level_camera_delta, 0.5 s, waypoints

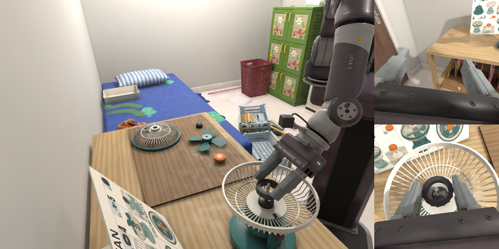R 169 385 398, -68 70 -22, -31 0 95, 55. L 703 383 363, -67 7 -74, -69 30 66, 94. Base. Camera 564, -3 48 88, 100 5 0

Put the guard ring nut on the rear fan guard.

R501531500500500500490 L500500500500500500500 B500500500
